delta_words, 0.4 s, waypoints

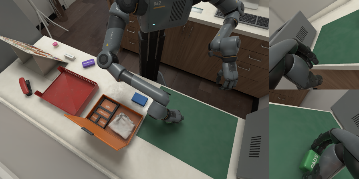R 177 773 190, 2 100 -7, 100 -1 5, 63, tips 17 7 124, 27 86 125, 6 86 125, -13 40 66. L 458 672 357, 2 98 -18, -12 18 98, 27, tips 17 -25 123, 25 -68 124, 6 -69 125, -15 -69 121. Base. Camera 800, -5 89 45, 100 5 0

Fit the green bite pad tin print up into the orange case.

R down 1 tipaway 0 close 16t500510500i499491500m500489500r500500499 L right 0 open 1t500500500i500500500m500501500r500501500 B500500500
